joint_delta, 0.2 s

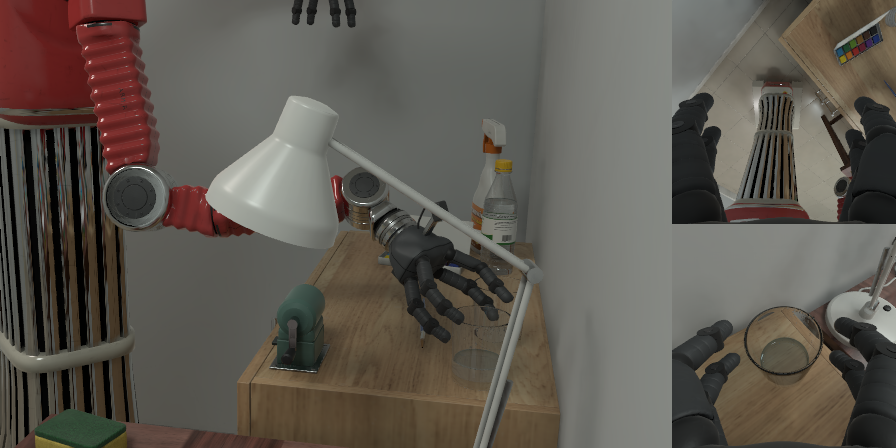R joints -3 16 36 91 -31 -57 146, 331 -748 92, 16 -84 -52, -98 -19 0, 95, tips 19 -56 146, 18 55 147, -18 55 147, -18 -55 146. L joints 104 0 -84 61 -81 102 -28, 544 -53 458, 0 0 -100, 0 -100 0, 126, tips 18 74 147, 18 -74 147, -18 -74 147, -18 74 147. Torso joints 573. Camera -424 -1501 487, 55 79 -25, 82 -57 2

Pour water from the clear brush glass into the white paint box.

R481486493589511436474501t500500500i500500500m500500500r500500500 L500501500501500499500500
